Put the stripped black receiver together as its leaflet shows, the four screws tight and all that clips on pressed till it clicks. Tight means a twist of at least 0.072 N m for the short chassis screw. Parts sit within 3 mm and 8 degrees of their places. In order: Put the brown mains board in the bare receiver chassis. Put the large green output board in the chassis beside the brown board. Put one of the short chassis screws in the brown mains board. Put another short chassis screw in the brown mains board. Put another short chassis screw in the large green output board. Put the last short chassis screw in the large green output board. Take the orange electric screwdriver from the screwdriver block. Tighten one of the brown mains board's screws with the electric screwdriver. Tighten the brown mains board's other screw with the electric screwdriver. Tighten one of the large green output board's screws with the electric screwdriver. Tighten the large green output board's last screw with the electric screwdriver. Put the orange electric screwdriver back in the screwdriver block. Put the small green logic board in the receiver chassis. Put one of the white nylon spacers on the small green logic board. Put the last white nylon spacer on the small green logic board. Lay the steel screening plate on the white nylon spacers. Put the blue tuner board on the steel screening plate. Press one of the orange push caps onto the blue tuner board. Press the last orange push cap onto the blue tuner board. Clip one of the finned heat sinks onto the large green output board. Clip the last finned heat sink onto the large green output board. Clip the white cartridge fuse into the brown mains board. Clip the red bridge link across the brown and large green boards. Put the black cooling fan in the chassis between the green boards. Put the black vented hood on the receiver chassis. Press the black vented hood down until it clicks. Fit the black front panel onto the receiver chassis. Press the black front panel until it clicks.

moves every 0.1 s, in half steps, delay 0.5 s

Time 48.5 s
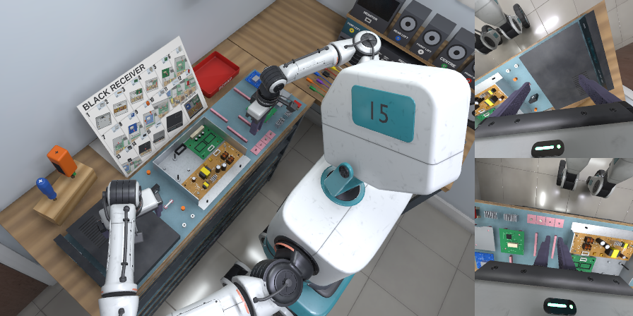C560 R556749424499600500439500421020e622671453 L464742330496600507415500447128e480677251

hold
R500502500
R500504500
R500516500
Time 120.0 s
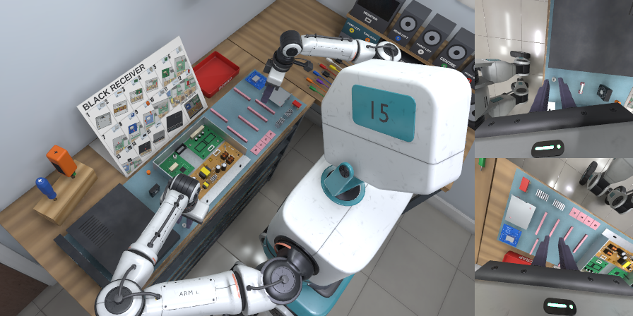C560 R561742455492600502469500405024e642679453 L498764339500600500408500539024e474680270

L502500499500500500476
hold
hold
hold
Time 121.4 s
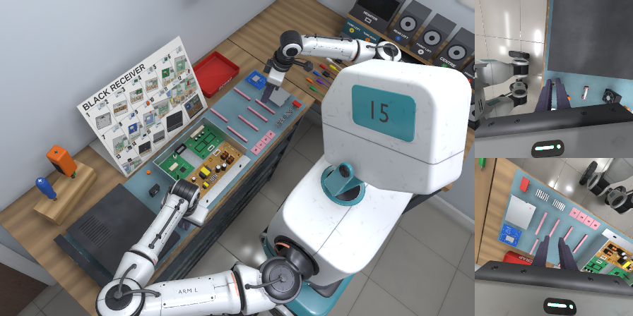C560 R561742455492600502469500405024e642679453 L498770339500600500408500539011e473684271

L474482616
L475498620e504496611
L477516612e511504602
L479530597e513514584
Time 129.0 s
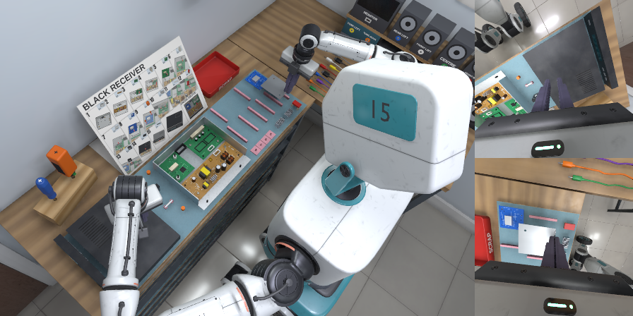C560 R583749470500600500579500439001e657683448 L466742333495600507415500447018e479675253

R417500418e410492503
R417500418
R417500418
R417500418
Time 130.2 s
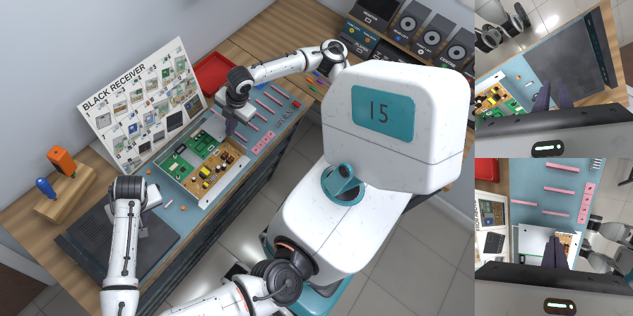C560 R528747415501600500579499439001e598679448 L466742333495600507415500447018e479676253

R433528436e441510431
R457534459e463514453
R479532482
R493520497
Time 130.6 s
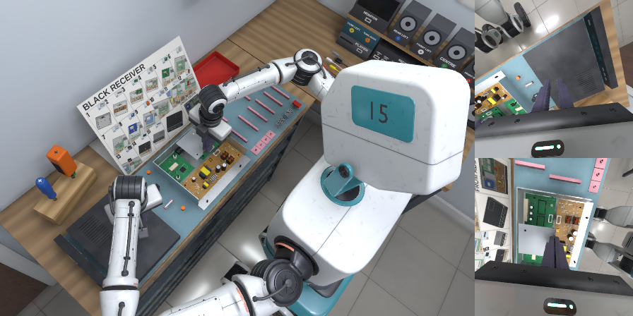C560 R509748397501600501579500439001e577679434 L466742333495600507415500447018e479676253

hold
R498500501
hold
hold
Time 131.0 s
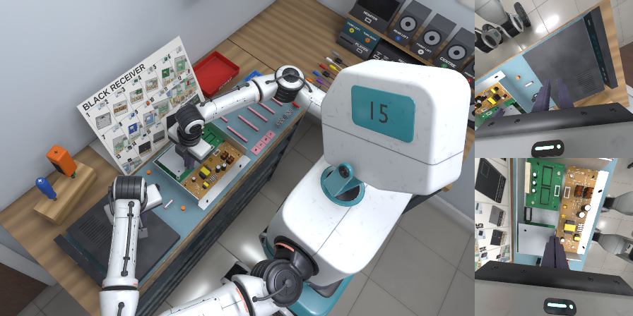C560 R497754384501600501579500439001e563681419 L466742333495600507415500447018e479676253

R500508500
R502516499
R502518499
R500514500
R500514500
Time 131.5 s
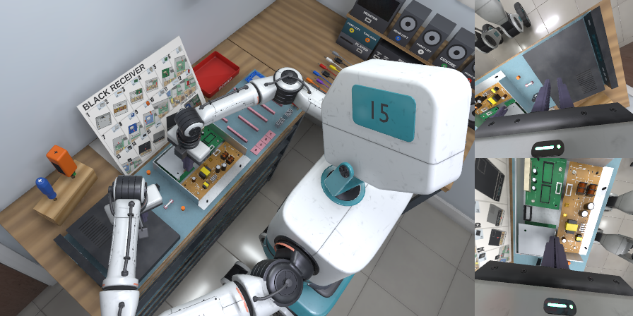C560 R497755385500600501579500439001e563683419 L466742333495600507415500447018e479676253

R500518500
R500520500
R500518500
R500512500
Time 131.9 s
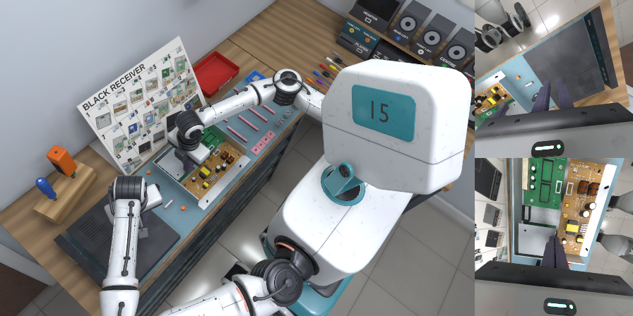C560 R497759384500600501579500439001e563685419 L466742333495600507415500447018e479676253

hold
hold
R500504500500500500512
hold
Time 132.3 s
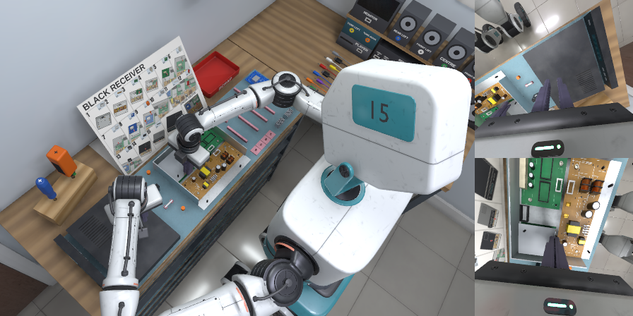C560 R497763384500600501579500439001e563687419 L466742333495600507415500447018e479676253

hold
hold
hold
hold
hold
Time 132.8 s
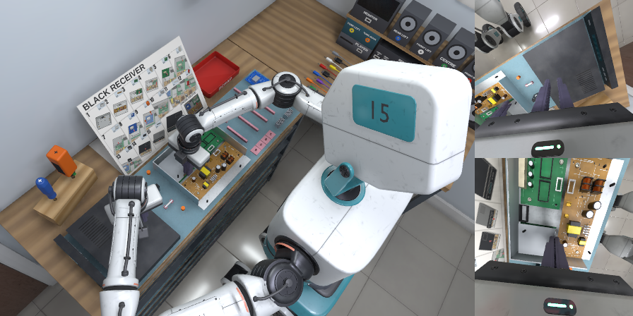C560 R497763384499600500579501439001e563688419 L466742333495600507415500447018e479676253

hold
R500476500
R503450505
R516436528e519458526
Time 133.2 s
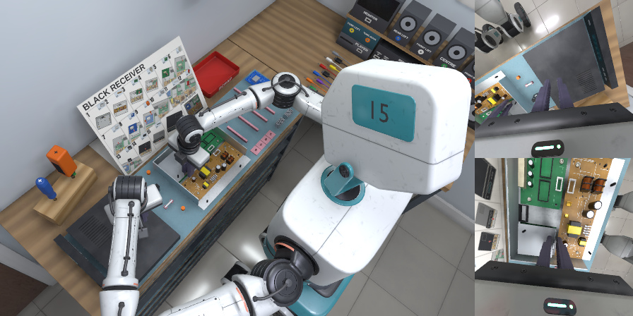C560 R497764384500600500579500439013e563688419 L466742333495600507415500447018e479676253

R528434555500502500523
R543454582
R552478600
R557494608
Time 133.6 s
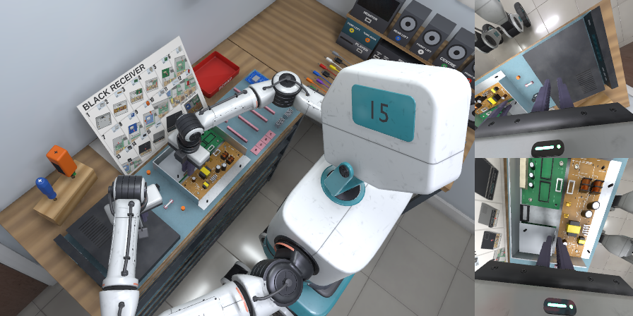C560 R497760384500600501579501439013e563687419 L466742333495600507415500447018e479676253

R557500608e574498560
R556502607e573494551
R556500607
R557500608
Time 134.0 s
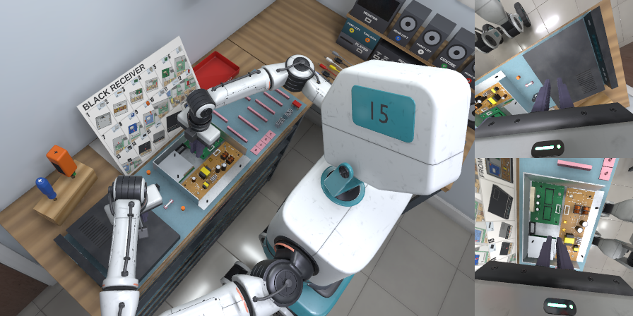C560 R504748398499600501579501438013e571679428 L466742333495600507415500447018e479676253

R557500608
R557500608
R557500608e558498520
R557502608e557496516
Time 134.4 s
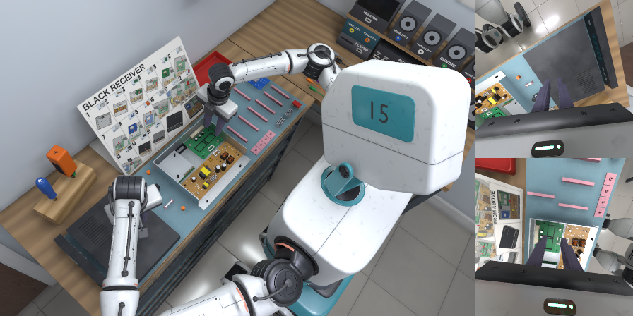C560 R517748422499600500579501438036e587679442 L466742333495600508415500447018e479676253

R556500607500498500500e548498512
R556500607
R557500608
R557502608
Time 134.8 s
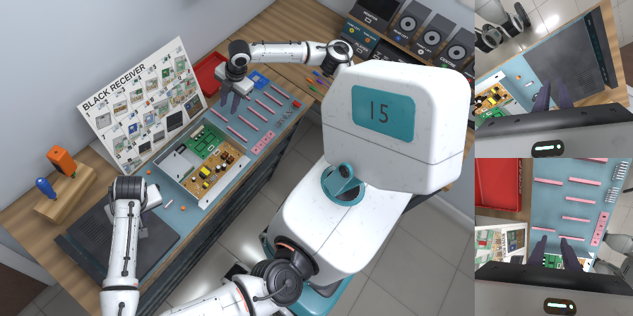C560 R530748447499600500579500438036e603680450 L466742333495600508415500447018e479676253

R556504607
R553514601
R548524590e496506500
R532530561502500499500
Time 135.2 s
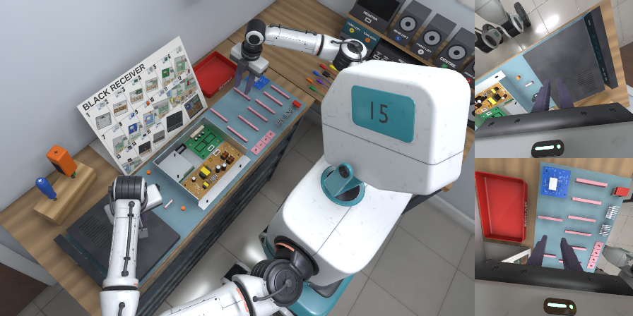C560 R542748471499600499579500439036e615680453 L466742333495600507415500447018e479676253

R515532531
R503522512
hold
hold
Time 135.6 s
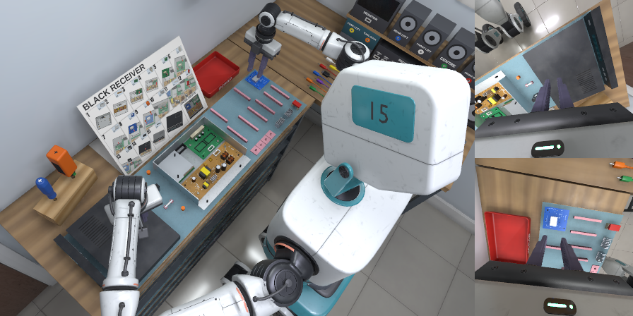C560 R555750493499600499579500439036e618682453 L466742333495600507415500447018e479676253

R499516498
R500534500
R500546500
R500550500
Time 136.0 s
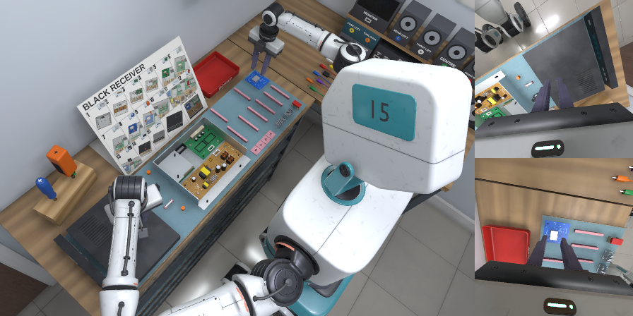C560 R558756500500600499579500439036e616684453 L466742333495600507415500447018e479675253

R500540500
R500526500
R499512498
R499504498
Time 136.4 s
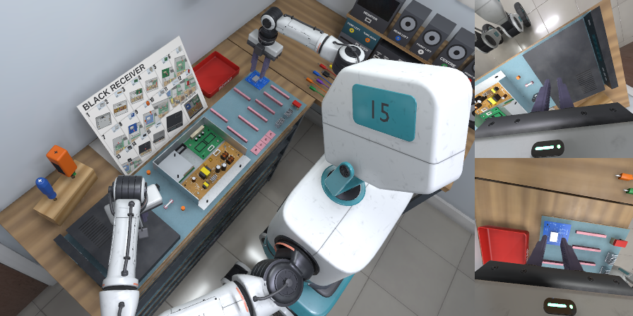C560 R558760500500600500579500439036e616686453 L466742333495600507415500447018e479675253

hold
R500500500500500500464
hold
hold
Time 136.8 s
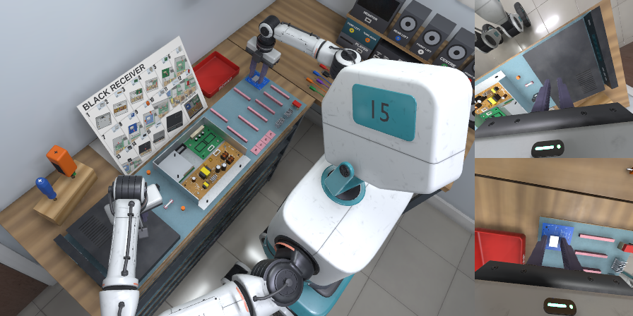C560 R558768500500600500579500439036e616690453 L466742333495600507415500447018e479675253

hold
hold
hold
hold
hold
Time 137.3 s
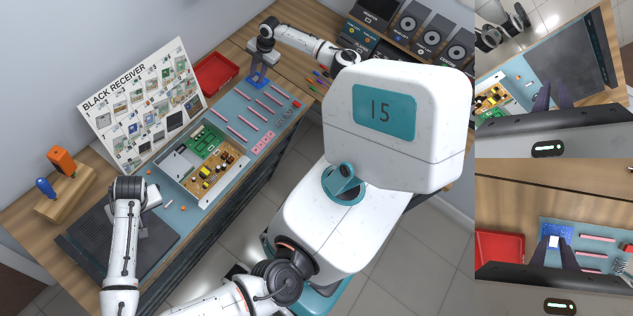C560 R558768500500600500579500439022e616690453 L466742333495600507415500447018e479675253

R500478500
R500450500
R498420497
R492406488e504454502 Le501500502
R470422457
R449450424
R437476405
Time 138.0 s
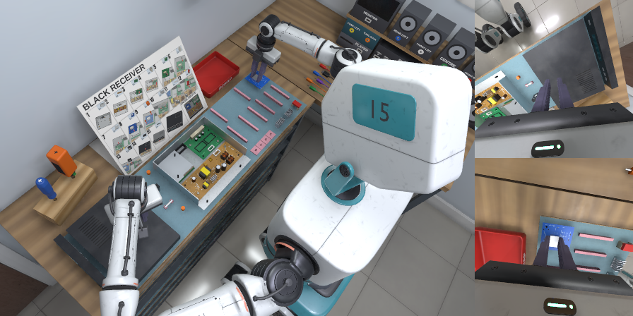C560 R558765500500600500579500439021e616690453 L466742333495600507415500447018e479675253

R434490400
R434498400e470492493
R434500400e461492491
R433500398e452496488
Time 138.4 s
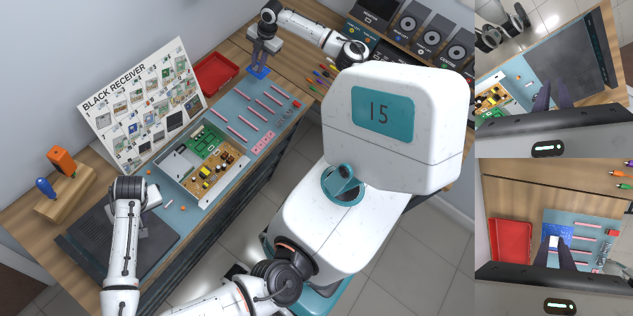C560 R553748493500600500579500439021e617681453 L466742333495600507415500447018e479675253

R434502400e443498484
R432500401e442498480
R434500400e437498476
R434500400e434500471
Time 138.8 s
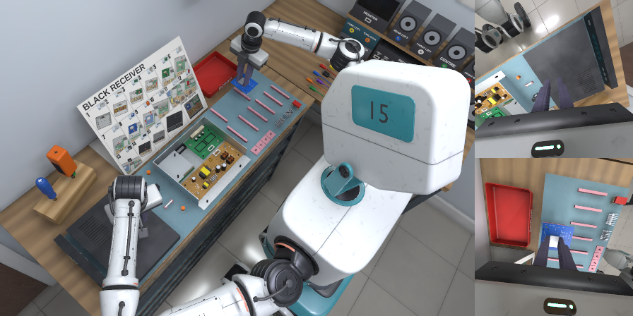C560 R539745471500600501579500439021e613680452 L466742333495600507415500447018e479675253

R432500401e430500464
R432500401e427498456
R434500400e431498451
R435498402501500502500e426498443
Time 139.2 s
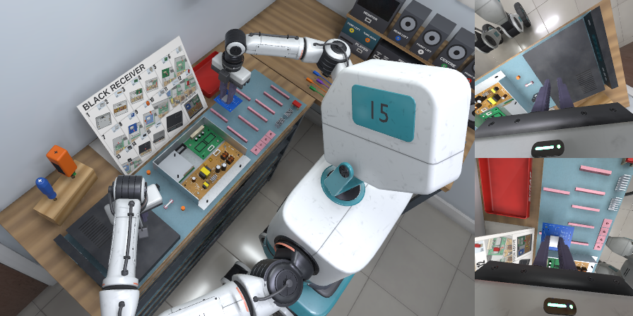C560 R524746449500600500579500439021e600679449 L466742333495600507415500447018e479675253

R432498401e428500435
R432500401e429502426
R435504402e435506420
R439516408e439512416
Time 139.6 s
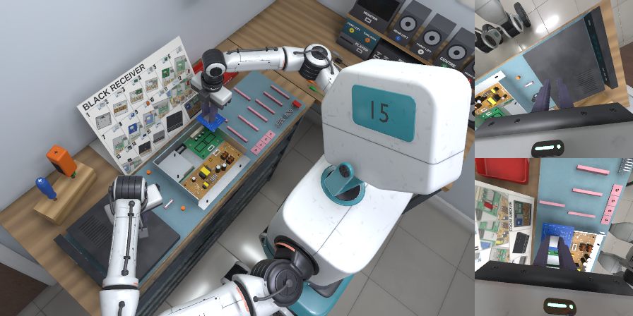C560 R509746426501600500579500439021e585678441 L466742333495600507415500447018e479675253

R446528418e449514416
R464534447e468518442
R483534477
R495522496
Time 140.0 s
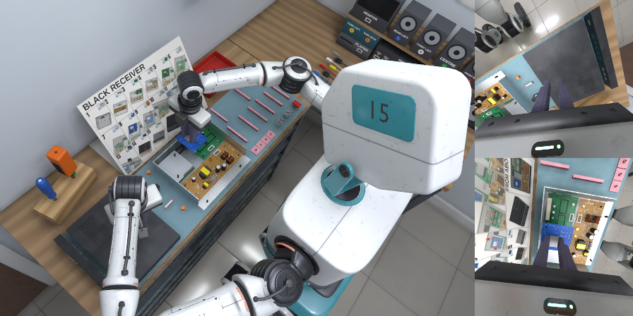C560 R494746404501600500579500439021e568678426 L466742333495600507415500447018e479675253

hold
hold
hold
R500508500
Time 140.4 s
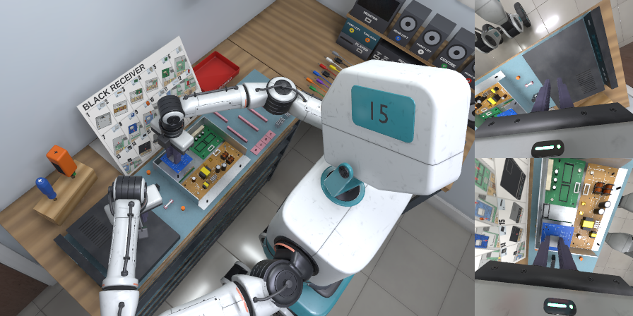C560 R484752389500600501579500439021e557682408 L466742332495600507415500447018e479675253

R500516500
R500518500
R500514500
R500514500
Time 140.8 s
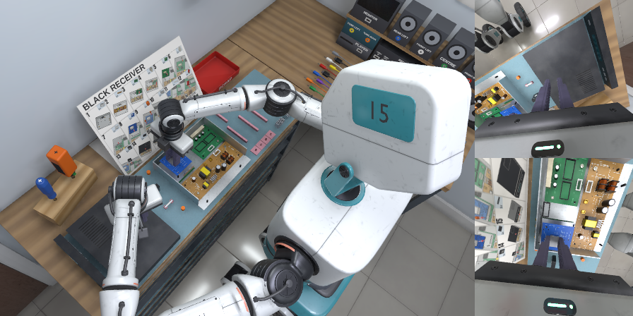C560 R484754389500600500579500439021e557683408 L466742333495600507415500447018e479675253

R500514500
R500516500
R500518500
R500512500
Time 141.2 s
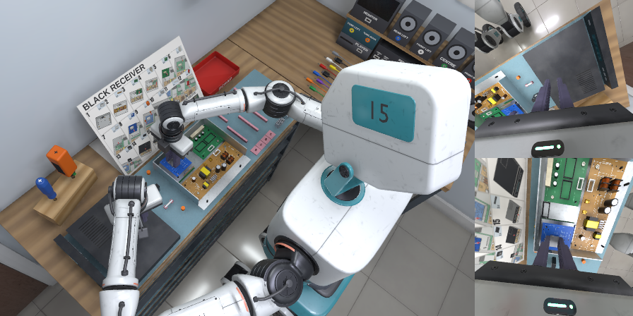C560 R484757389500600500579500439021e557685408 L466742333495600507415500447018e479675253

hold
hold
R500502500502500499511
hold
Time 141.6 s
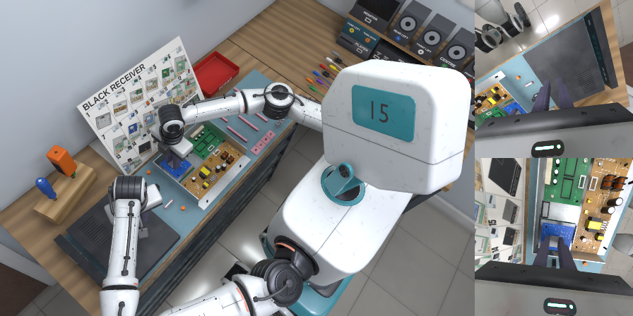C560 R484760389500600500579500439021e557687407 L466742333495600507415500447018e479675253

hold
hold
hold
hold
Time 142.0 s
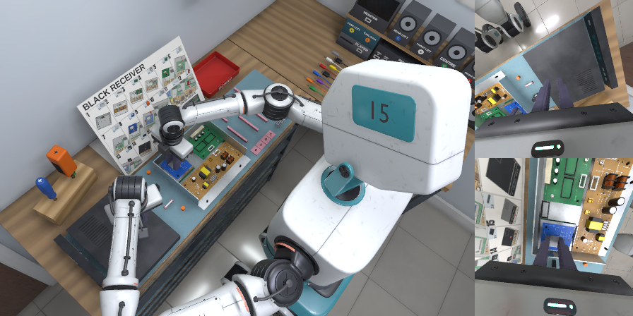C560 R484761389500600500579500439021e557687407 L466742333495600507415500447018e479675253

R499478503 L500502519499514498506
R503454505500502500500 L499506543499530498500
R526440522498512501500 L497508570497546499500
R550438542498522501500e547458581 L497510592496560500500
R570452562498532501500e564466597 L497512604496568500500
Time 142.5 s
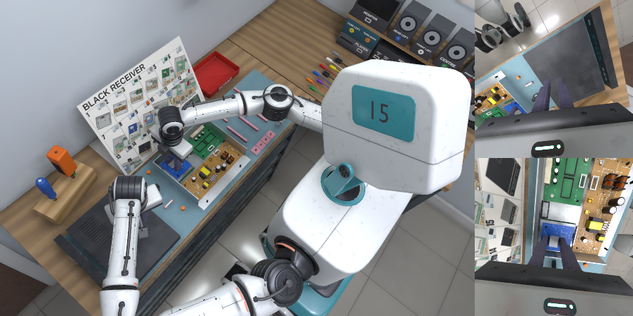C560 R484761389500600501579500439032e557688407 L466742333495600507415500447018e479675253

R584470572497538502500e580480603 L497514606496572500500
R591480575497542502500e590484597 L495514608496574500500
R592484577496542500500e593486583 L494516606497572502500
R593486576497542499500 L494526599498568504500
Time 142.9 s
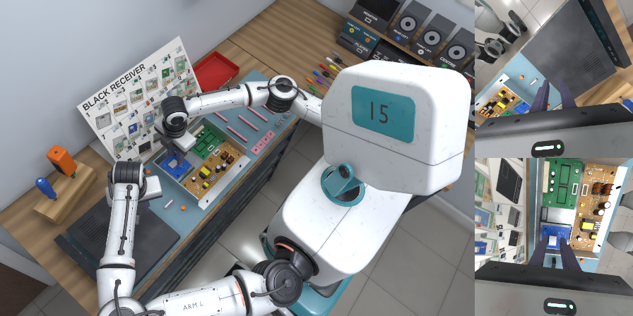C560 R488751392500600501575501434032e559683411 L465743344498600506404500472024e476674262

R592486577497542499500 L494536587498560504500
R591486575497540499500 L494538558499540503500
R592486577498540501500 L497532528501518502500
R591486575498542501500e607496534 L496520509502506503500
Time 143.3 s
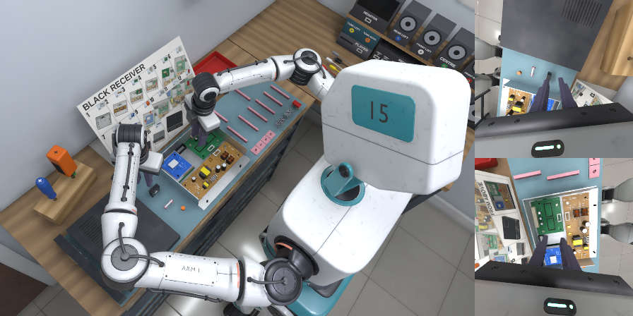C560 R506744408496600500553502415032e576677433 L465746368502600502404501527024e473674289

R591486575498542501500e605494523
R592488577500542500500e602500515
R590490578500540500500e600504508
R585498574500538500500e595508501
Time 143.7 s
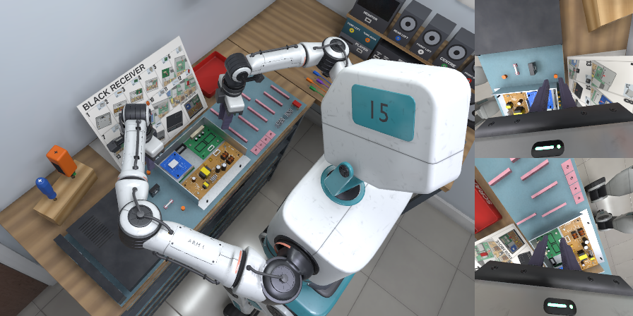C560 R526741425495600499524500403032e598676447 L464754384501600499420501560024e477679310

R577508565501536502500e582510495
R552518545501524502500
R528524525500512500500
R511516510
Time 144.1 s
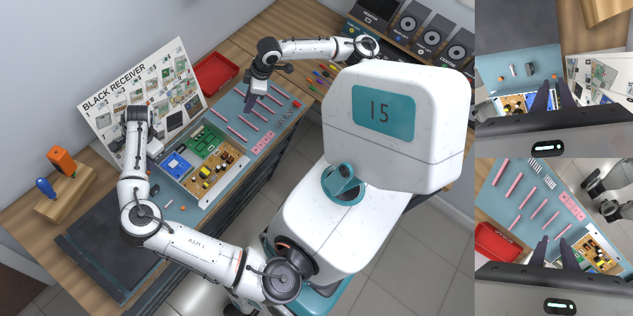C560 R546738442492600501492500400032e622676453 L464755384500600500421500562024e477680311

hold
hold
R500500500 L500518500
L498538501
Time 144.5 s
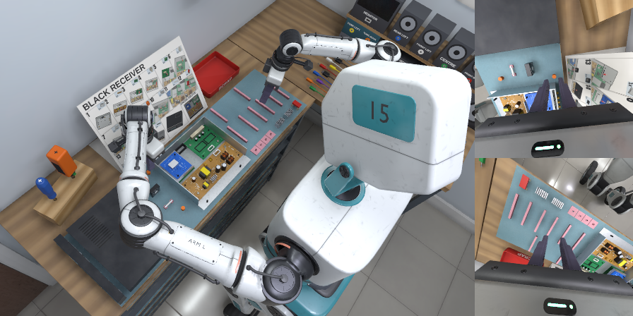C560 R560741454491600502471500404032e641678453 L464755384500600500421500561024e477680310

L498554501
L500558500e502526506
L502548499e502516506
L500530500
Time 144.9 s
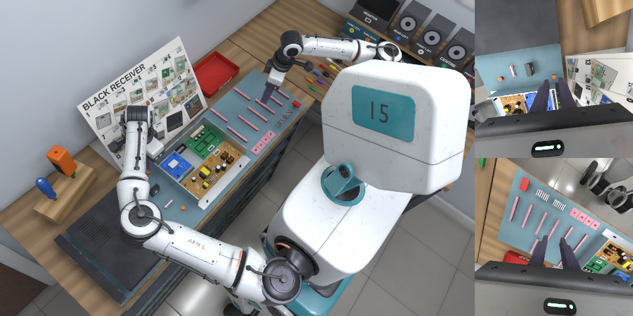C560 R561742455491600503470500405032e642679453 L464756384500600500421500561024e477680310

L500514500
hold
hold
R500500500 L500500500500500500475
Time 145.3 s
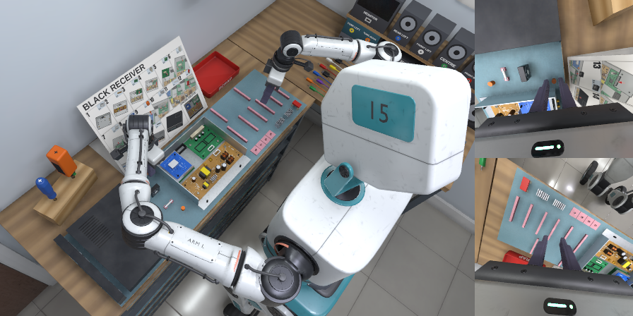C560 R561742455492600503470500405032e642679453 L464767384500600500421500561024e477685312

hold
hold
hold
hold
hold
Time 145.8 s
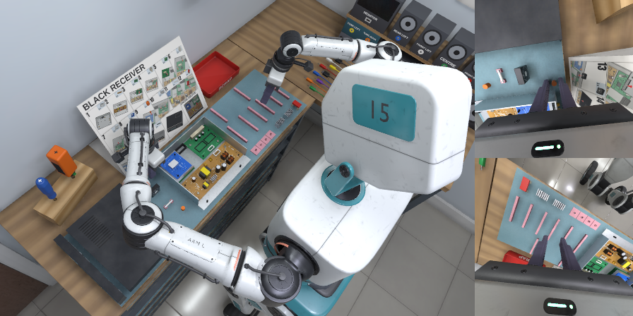C560 R561742455492600503470500405032e642678453 L464770384500600500421500561024e477687312

L500478500
L500452500
L504422500
L517408496
L555428489499500498500e497456481
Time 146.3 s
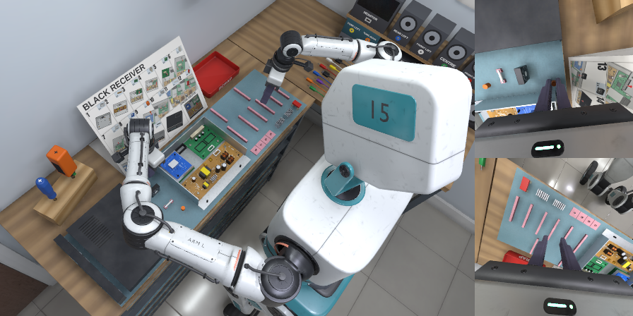C560 R561742455492600503470500405032e642678453 L464770384500600500421500561012e477687312

L592464481e496470479
L604496477e495490482
L595518477e497500492
L562534486
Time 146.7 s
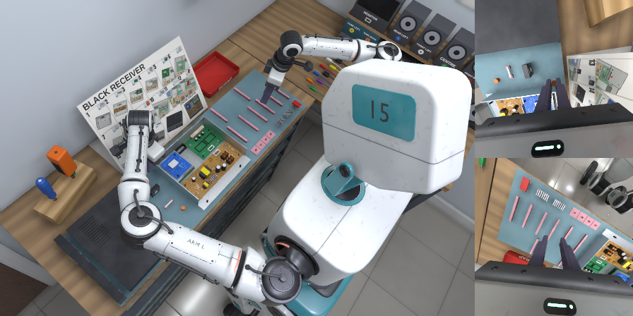C560 R561742455492600503470500405032e642678453 L464757384499600501421499562012e477682311

L526536496
L509524499
hold
hold
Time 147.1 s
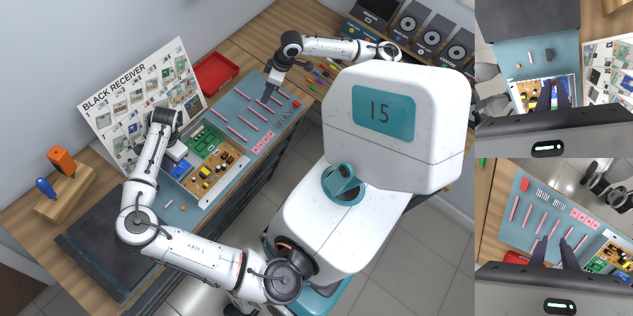C560 R561742455491600503470500405032e642679453 L483751380499600500421499562012e476675306

hold
L498508501
L498514501
L500514500
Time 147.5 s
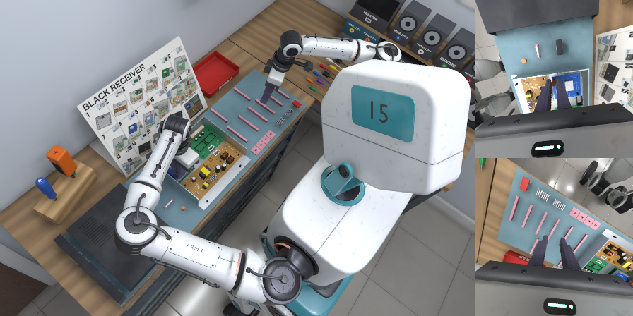C560 R561742455492600503470500405032e642679453 L489757379500600500421500562012e475678306

L500512500
L499512498
L500512500
L500508500
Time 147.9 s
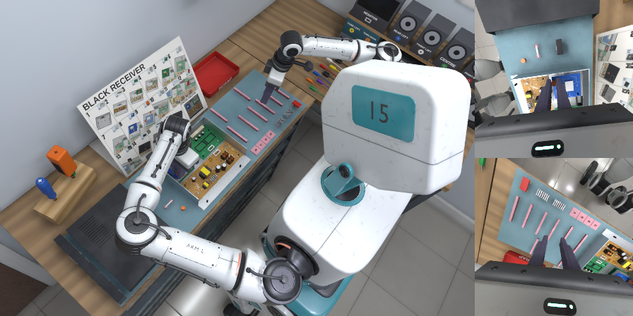C560 R561742455492600503470500405032e642679453 L489758379500600500421500562012e475678306

hold
hold
L500510500
L500516500
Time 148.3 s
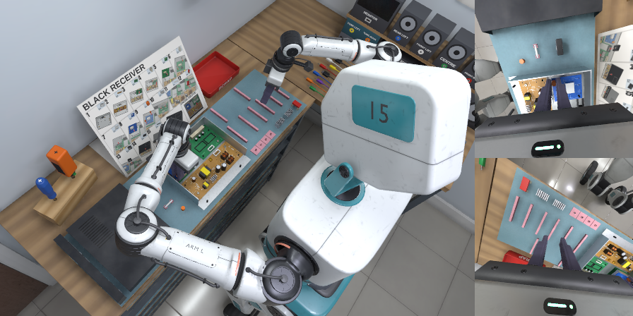C560 R561742455492600503470500405032e642679453 L489761379500600500421500562012e475680306

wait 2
L500508500
L500502500
L500498500
L500496500
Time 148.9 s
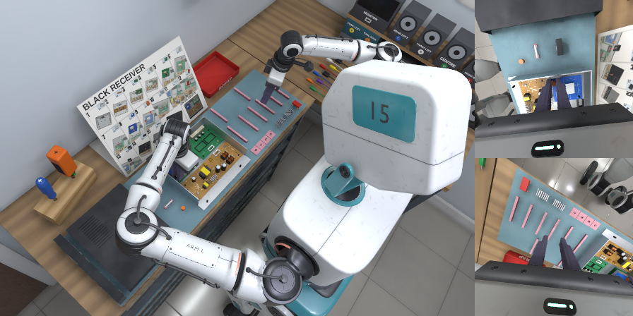C560 R561742454491600503470500405032e642679453 L489761379500600500421500562012e475680306

hold
hold
L500496500500500500510
L500496500500500500508
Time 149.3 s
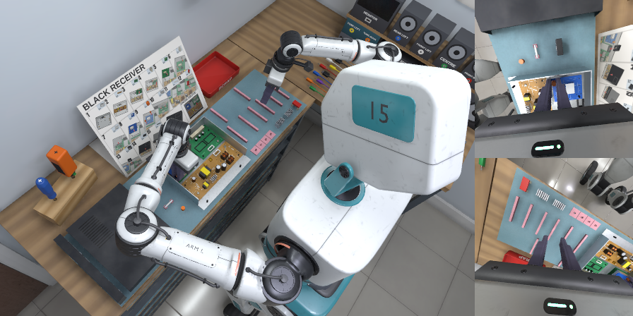C560 R561742455492600503470500405032e642679453 L489761379500600500421500562012e475680306

hold
hold
hold
hold
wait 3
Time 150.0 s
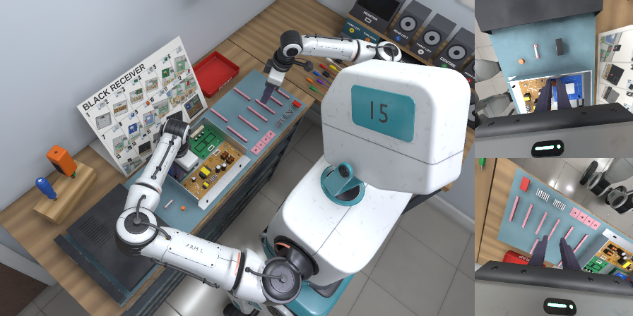C560 R561742455492600503470500405032e642679453 L489761379500600500421500562021e475680306

hold
L502478499
L504456491e499472487
L511452457
L519464419500500500505
L524484399
L525506401
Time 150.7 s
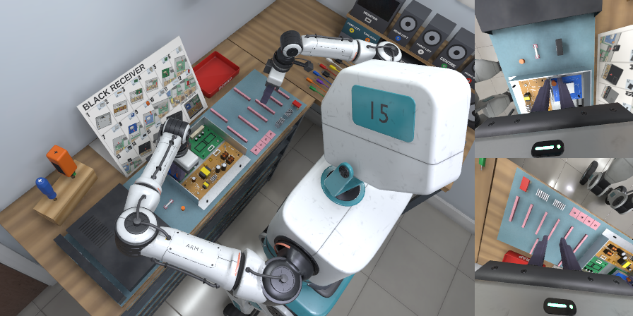C560 R561742455492600503470500405032e642679453 L489760379500600500421500562020e475680306

L520522430
L510528463
L505520485
hold
